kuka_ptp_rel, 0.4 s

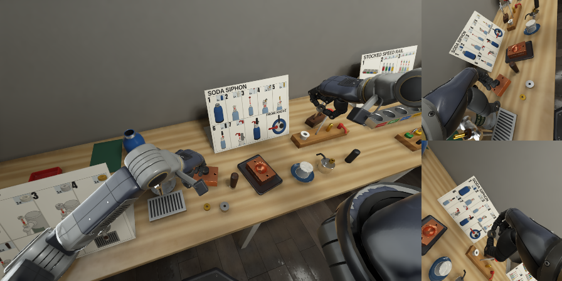R joints 106 85 -71 109 89 -58 -17, 421 -458 376, 27 -20 -94, 94 27 21, 9, tips 17 29 106, 18 62 108, 6 45 64, -10 42 58, -22 41 52. L joints 16 45 -69 110 32 -85 24, 400 -62 218, 0 0 -100, -69 73 0, 34, tips 15 -22 124, 23 -70 125, 6 -72 125, -10 -40 66, -22 -39 59. Torso joints 667. Base. Head -17 49. Camera 107 -26 725, 63 -20 -75, -30 -95 0

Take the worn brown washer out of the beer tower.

R: PTP_REL {A1 0.03, A2 -0.05, A3 -0.01, A4 -0.09, A5 0.06, A6 0.00, A7 -0.14}
R: GRIP(5.3)
L: PTP_REL {A1 9.78, A2 7.17, A3 8.84, A4 -2.76, A5 24.41, A6 -2.56, A7 -25.89}
L: GRIP(36.4)
L: SET_thumb({thumb_x 0.9, thumb_y 0.0, thumb_z -0.2})
L: SET_index({index_x 0.0, index_y -1.4, index_z 0.1})
L: SET_middle({middle_x 0.0, middle_y 1.1, middle_z -0.3})
